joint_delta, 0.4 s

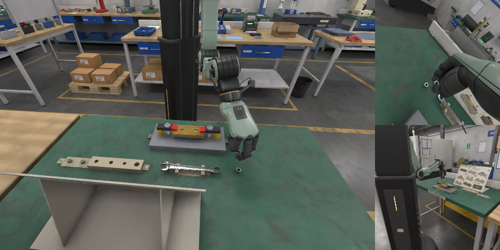R joints 40 14 97 9 -74 -15, 562 -336 945, 2 -2 -100, 91 -42 2, 9, tips 19 42 149, 31 68 150, 8 71 150, -13 50 70. Torso joints 754. Base. Camera 743 -728 1367, -58 53 -62, 67 74 0

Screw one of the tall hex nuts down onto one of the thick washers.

R584408665579392389491t501507499i499496499m500497499r500500500 B500500500
